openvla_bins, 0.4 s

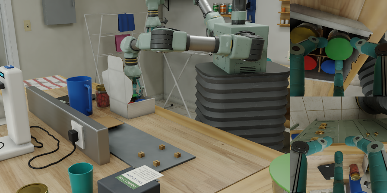R 49 -309 1904, 3 96 27, 6 27 -96, 28, tips 0 -22 146, 19 11 146, -19 11 146. L -59 -8 1609, 4 96 27, 17 -27 95, 48, tips 0 33 146, 27 -15 146, -28 -16 146. Base. Camera 508, -3 -96 -28

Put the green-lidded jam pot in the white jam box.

128 128 128 128 128 128 51 128 128 128 128 128 128 128 128 128 128 129 128 128 128 128 97 128 136 130 136 123 130 119 122 130 128 128 128
